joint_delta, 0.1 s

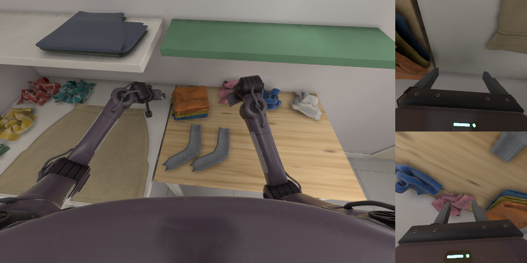R joints 18 7 -15 102 9 -87 -18, 610 -182 117, 53 -6 -85, -32 91 -26, 50. L joints 32 30 -30 83 -32 -56 65, 686 234 66, 66 6 -75, -5 100 4, 108. Torso joints 725. Base. Head 0 58. Camera 125 1 621, 53 0 -85, 0 -100 0

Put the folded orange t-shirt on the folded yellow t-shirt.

R496501510504493499490500 L502479526484478483518500 B500500500
